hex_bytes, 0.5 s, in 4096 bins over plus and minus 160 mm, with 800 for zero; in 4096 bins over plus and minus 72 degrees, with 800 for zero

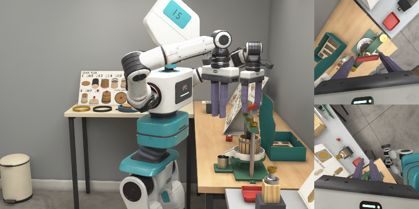R 214 327 1288, 0 100 -1, -67 1 74, 22. L 408 384 1612, 0 100 0, -69 0 -73, 98. Base. Camera 679, 0 22 98, 100 1 0

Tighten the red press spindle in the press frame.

800800800800800800D437FF8037328017FE8083B2800800800
